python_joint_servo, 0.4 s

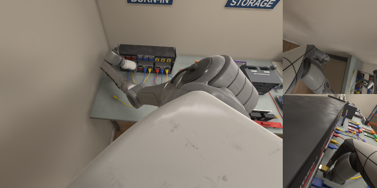R joints 33 5 16 56 -39 -104 138, 591 -473 55, 18 -24 -95, -80 -60 0, 2, tips 16 37 134, 18 62 135, 7 49 67, -11 46 60. L joints -34 56 -51 109 27 28 119, 206 228 51, 33 -93 15, -67 -11 74, 104, tips 9 10 133, 25 -112 135, 6 -113 135, -11 -113 131. Torso joints 911. Base. Head -47 59. Camera 99 -48 751, 36 -38 -85, -73 -69 0
right.servo_j([0.569, 0.084, 0.285, 0.981, -0.681, -1.813, 2.410])
right.gripper.move(0.002)
right.move_thumb(0.016, 0.037, 0.134)
right.move_index(0.018, 0.062, 0.135)
right.move_middle(0.007, 0.049, 0.067)
right.move_ring(-0.011, 0.046, 0.060)
left.servo_j([-0.593, 0.970, -0.885, 1.901, 0.472, 0.489, 2.072])
left.gripper.move(0.104)
left.move_thumb(0.009, 0.010, 0.133)
left.move_index(0.025, -0.112, 0.135)
left.move_middle(0.006, -0.113, 0.135)
left.move_ring(-0.011, -0.113, 0.131)
torso.move(0.911)
base.move(0.000, 0.000, 0.000)
head.move(-0.814, 1.022)

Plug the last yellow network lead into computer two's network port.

right.servo_j([0.586, 0.103, 0.290, 0.940, -0.670, -1.791, 2.417])
right.gripper.move(0.000)
right.move_thumb(0.025, 0.089, 0.101)
right.move_index(0.029, 0.013, 0.098)
right.move_middle(0.007, 0.049, 0.068)
left.servo_j([-0.593, 0.968, -0.884, 1.904, 0.473, 0.483, 2.071])
